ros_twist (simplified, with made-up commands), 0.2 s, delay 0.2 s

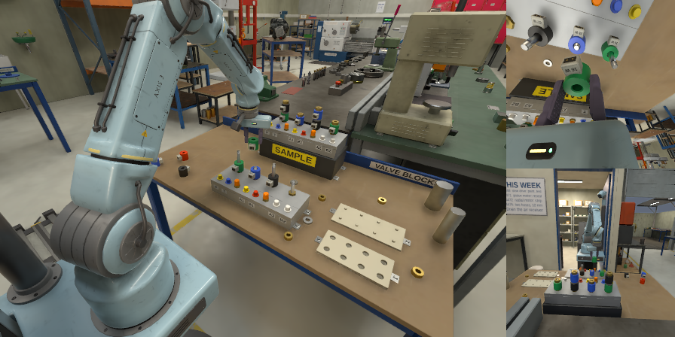R 574 110 214, 1 1 -100, -45 89 0, 37. Base. Camera -3 -343 572, 67 50 -55, 60 -80 0

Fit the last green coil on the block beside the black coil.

twist: {linear: {x: 0.006, y: -0.253, z: -0.036}, angular: {x: 0.01, y: 0.00, z: -0.68}}
gripper: {position: 0.000}
cmd_vel: {linear: {x: 0.000, y: 0.000}, angular: {z: 0.00}}
